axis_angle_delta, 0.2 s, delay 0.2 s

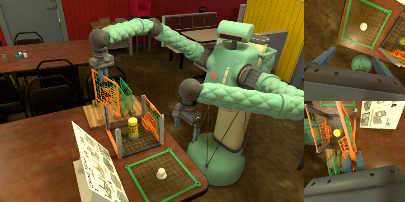R 988 -54 414, 0 0 -100, 99 15 0, 13. L 799 376 287, 0 0 -100, 0 -100 0, 110. Camera 1337 916 903, -47 -71 -53, -84 55 0

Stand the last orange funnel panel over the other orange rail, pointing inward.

right position: 0.4 2.8 -1.7; rotation: 0.01 -0.01 -1.00 16.7; gripper: 0.0
left position: 0.1 -0.1 0.0
